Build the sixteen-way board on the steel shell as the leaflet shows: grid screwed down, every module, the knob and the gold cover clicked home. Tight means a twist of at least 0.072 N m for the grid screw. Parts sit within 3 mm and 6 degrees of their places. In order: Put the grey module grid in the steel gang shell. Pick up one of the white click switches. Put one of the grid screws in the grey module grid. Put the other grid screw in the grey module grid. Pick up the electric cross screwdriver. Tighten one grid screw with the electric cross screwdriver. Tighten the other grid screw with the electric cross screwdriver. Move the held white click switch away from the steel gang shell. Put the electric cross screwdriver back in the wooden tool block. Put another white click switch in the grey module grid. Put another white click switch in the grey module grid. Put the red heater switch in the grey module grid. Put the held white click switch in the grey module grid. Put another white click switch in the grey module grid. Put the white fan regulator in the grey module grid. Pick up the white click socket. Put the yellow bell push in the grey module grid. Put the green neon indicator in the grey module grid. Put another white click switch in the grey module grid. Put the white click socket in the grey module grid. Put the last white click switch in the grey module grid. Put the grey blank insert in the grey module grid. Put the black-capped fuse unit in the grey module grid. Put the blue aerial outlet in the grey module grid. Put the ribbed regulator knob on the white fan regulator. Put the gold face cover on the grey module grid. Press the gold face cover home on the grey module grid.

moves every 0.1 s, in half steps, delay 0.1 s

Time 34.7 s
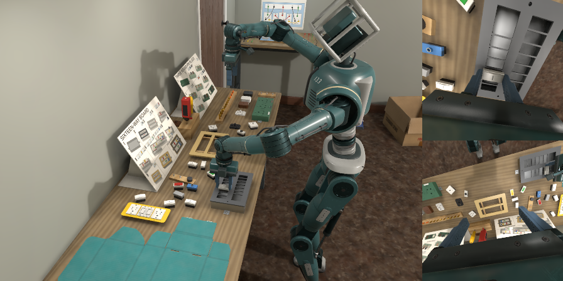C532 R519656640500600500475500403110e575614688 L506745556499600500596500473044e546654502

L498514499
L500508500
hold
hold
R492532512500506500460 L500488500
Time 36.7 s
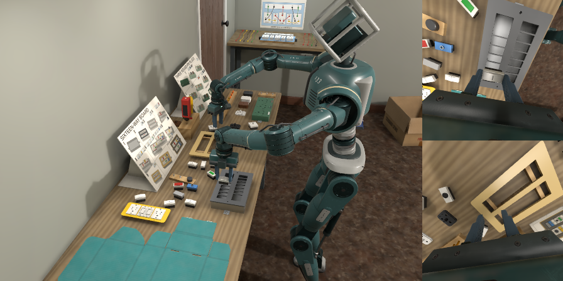C532 R503734671500600500435500424039e569655696 L506733556499600500596501473044e548650500

hold
R498502499
hold
R500500500
hold
B503503503
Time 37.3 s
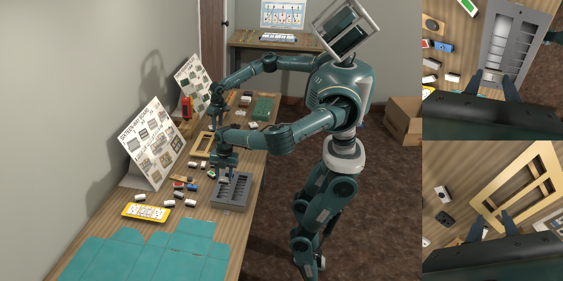C532 R502736672500600500434500425039e569656695 L506733556499600500596501473044e548650500

B507509509
B512516517
B516522523
B520527528
B523531532
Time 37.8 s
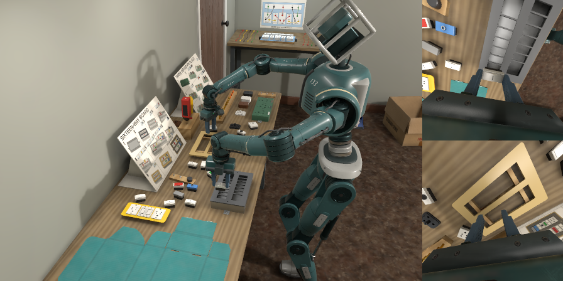C532 R489736656500600500439500420039e554656684 L501733540499600500598501479044e547650487

B526534536
B527536538
B527536538
B527536538
B526534536
